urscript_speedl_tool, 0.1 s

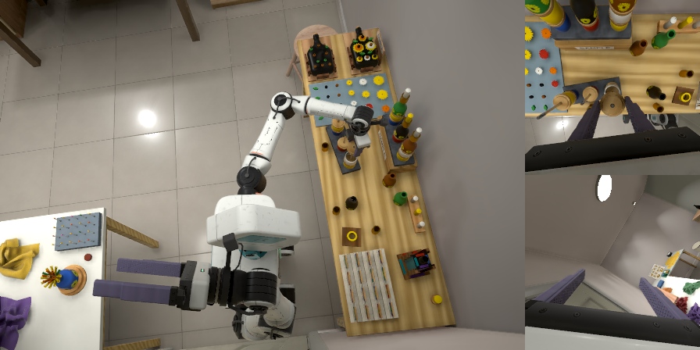R -330 671 62, -97 -24 8, -20 91 36, 128. L 224 1487 636, 0 100 -1, 24 -1 -97, 57. Base. Camera 1694, -10 94 33, 99 10 0

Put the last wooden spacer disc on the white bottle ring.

speedl(in_tool([0.000, 0.000, 0.000, 0.00, 0.00, 0.00]), a=5) # right
rq_move(0) # right
speedl(in_tool([-0.002, -0.004, 0.009, 0.00, 0.00, 0.00]), a=5) # left
rq_move(161) # left
set_base([0.000, 0.000, 0.00])
